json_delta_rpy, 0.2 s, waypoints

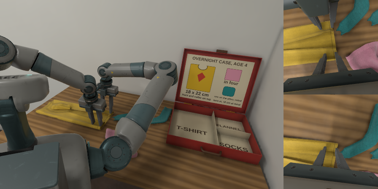R 552 -304 32, 0 0 -100, -59 -80 0, 37. L 448 -229 32, 16 -12 -98, -60 -80 0, 35. Base. Camera -365 -150 651, 81 -33 -48, -34 -94 6

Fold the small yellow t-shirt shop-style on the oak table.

{"right": {"position": {"x": 0.8, "y": 0.6, "z": -11.3}}, "left": {"position": {"x": 0.2, "y": -0.3, "z": -10.1}, "rotation": {"roll": -0.1, "pitch": 0.0, "yaw": -0.1}}}
